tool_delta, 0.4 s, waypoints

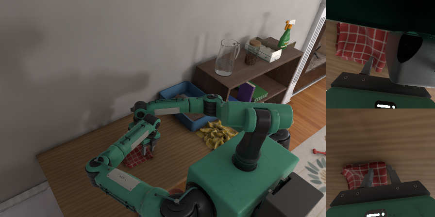R -99 1131 1021, -9 99 -6, 77 11 63, 44. L -39 1133 933, -8 99 -6, 78 10 61, 44. Base. Camera 1158, 3 66 75, 100 -4 0

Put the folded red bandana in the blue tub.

R500499516 L500500514500500500500
